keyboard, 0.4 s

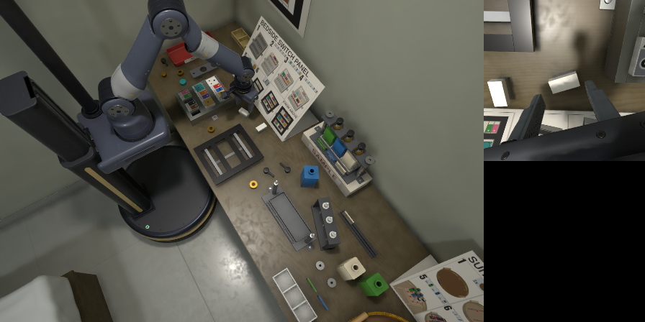R -17 1051 733, 0 100 0, -76 0 65, 57. Base. Camera 1122, -2 91 41, 100 3 0

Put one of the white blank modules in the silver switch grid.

> a2 f10 s1 q1
